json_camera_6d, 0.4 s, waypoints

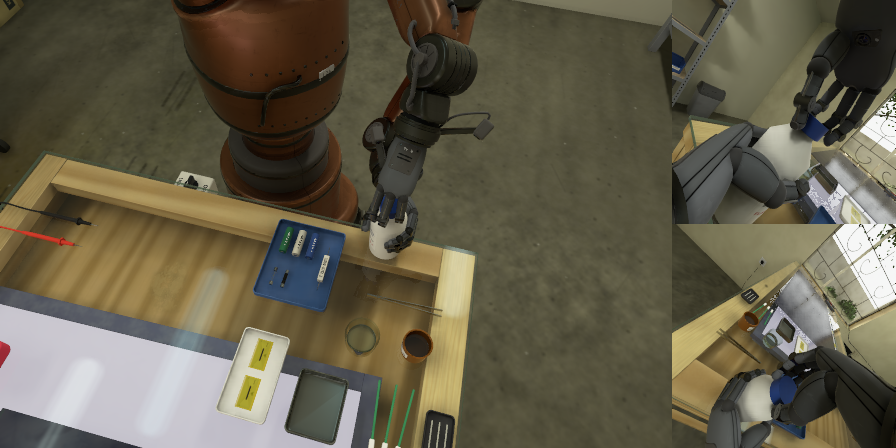R 95 -25 683, -3 51 86, -46 76 -47, 27, tips -2 20 103, 22 52 103, 4 66 105, -11 71 102. L 73 19 721, -58 69 -43, -81 -51 28, 35, tips 13 -12 103, 18 -62 104, 5 -57 104, -10 -61 101. Camera 698, 3 -51 -86
{"right": {"position": [0.095, -0.025, 0.683], "rotation": [0.889, 0.406, -0.210, -0.456, 0.758, -0.466], "gripper": 0.027, "thumb": [-0.002, 0.020, 0.103], "index": [0.022, 0.052, 0.103], "middle": [0.004, 0.066, 0.105], "ring": [-0.011, 0.071, 0.102]}, "left": {"position": [0.073, 0.019, 0.721], "rotation": [0.023, -0.511, -0.859, -0.813, -0.510, 0.281], "gripper": 0.035, "thumb": [0.013, -0.012, 0.103], "index": [0.018, -0.062, 0.104], "middle": [0.005, -0.057, 0.104], "ring": [-0.010, -0.061, 0.101]}}

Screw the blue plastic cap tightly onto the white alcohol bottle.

{"right": {"position": [0.095, -0.025, 0.681], "rotation": [0.917, 0.357, -0.179, -0.398, 0.782, -0.480], "gripper": 0.076, "thumb": [0.011, -0.003, 0.105], "index": [0.019, 0.082, 0.106], "middle": [0.003, 0.083, 0.105], "ring": [-0.011, 0.087, 0.102]}, "left": {"position": [0.076, 0.018, 0.720], "rotation": [0.027, -0.510, -0.859, -0.817, -0.507, 0.275], "gripper": 0.081, "thumb": [0.012, 0.012, 0.102], "index": [0.017, -0.090, 0.103], "middle": [0.004, -0.091, 0.105], "ring": [-0.010, -0.087, 0.102]}}
